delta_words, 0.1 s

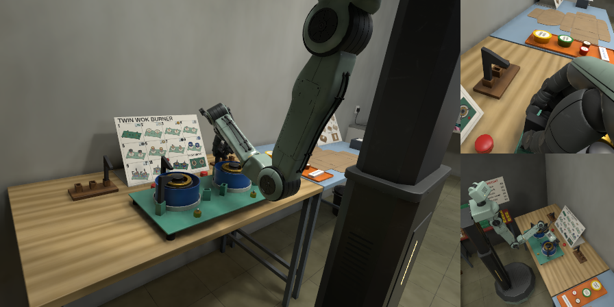R -14 351 1115, -28 90 34, 75 -2 66, 19, tips 20 37 149, 30 75 150, 8 75 150, -14 48 75. Base. Camera 503, 3 30 95, 99 -10 0

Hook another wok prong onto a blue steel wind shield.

R up 18 away 1 open 1t500500500i500501500m500500500r500500504 B500500500
